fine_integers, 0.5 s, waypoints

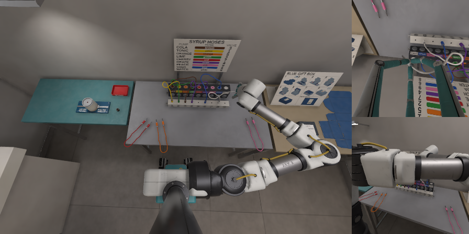R 551 -422 292, 43 -12 -89, 46 88 10, 10, tips 0 -9 198, 8 3 199, -14 8 200. Base. Head 0 68. Camera 29 -11 1169, 37 1 -93, 0 -100 -1
55133,-42155,29221,6721,25921,-113,999,0,-944,19772,821,341,19868,-1365,808,19975,0,0,0,11,11862

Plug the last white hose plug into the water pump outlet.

67582,-42926,33810,8360,26808,5253,7,0,-574,19673,-923,281,19223,735,-192,19128,-8,-2,-2,18,11862
